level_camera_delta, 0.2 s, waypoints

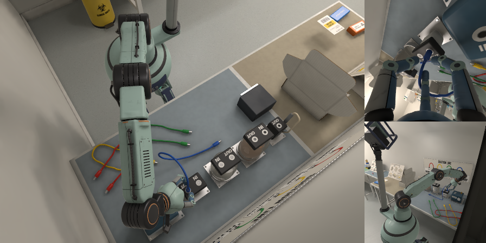R -3 849 122, 44 83 34, -75 14 65, 30, tips 0 -23 146, 20 11 147, -21 12 146. Base. Camera 991, -1 91 41, 100 2 0

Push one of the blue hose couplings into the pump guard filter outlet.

R480470500500500500502t500500500i501500500m497501500 B499500500
